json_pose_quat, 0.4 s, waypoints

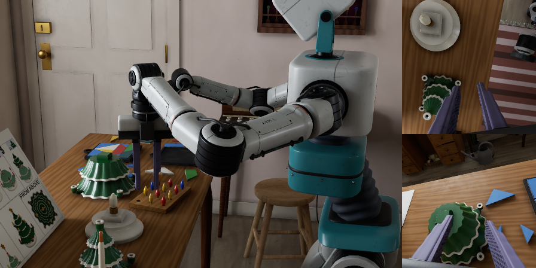R 706 -124 169, 65 29 -70, 4 -93 -36, 60. L 433 334 200, 1 0 -100, -90 -43 -1, 31. Base. Camera -59 1443 689, 29 -91 -29, -95 -31 1
{"right": {"position": [0.706, -0.124, 0.169], "rotation": [0.177, -0.920, 0.046, -0.347], "gripper": 0.060}, "left": {"position": [0.433, 0.334, 0.200], "rotation": [0.003, -0.847, 0.532, -0.002], "gripper": 0.031}, "base": [0.000, 0.000, 0.000]}

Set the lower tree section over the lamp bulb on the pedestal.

{"right": {"position": [0.730, -0.038, 0.165], "rotation": [0.023, -0.922, -0.050, -0.383]}, "left": {"rotation": [0.002, -0.847, 0.532, -0.003]}}
